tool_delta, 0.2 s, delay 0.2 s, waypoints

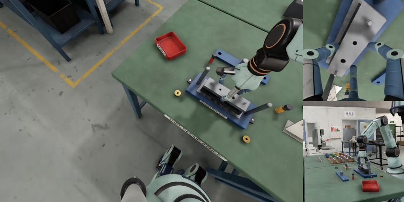R 308 463 225, 0 100 -1, 61 0 79, 70, tips 0 -43 147, 37 21 147, -37 21 146. Base. Camera 534, 0 93 36, 100 0 0

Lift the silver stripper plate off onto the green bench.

R500500507504500500460t500522494i475485492m525485492 B500500500
